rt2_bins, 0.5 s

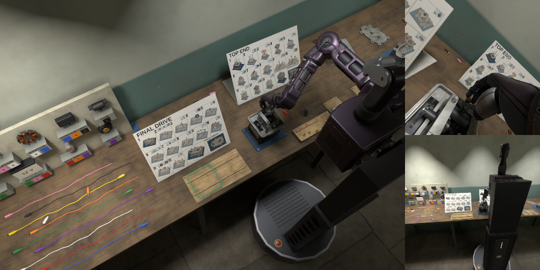R 424 46 186, 1 3 -100, 100 -4 1, 8, tips 14 31 103, 21 54 106, 5 49 104, -9 36 49, -18 35 44. Base. Camera -154 648 1407, 44 -20 -88, -49 -87 -5

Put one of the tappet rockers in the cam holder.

0 129 128 129 128 128 128 255 128 130 127 128 126 128 128 126 127 128 129 127 128 128 128 128 128 128
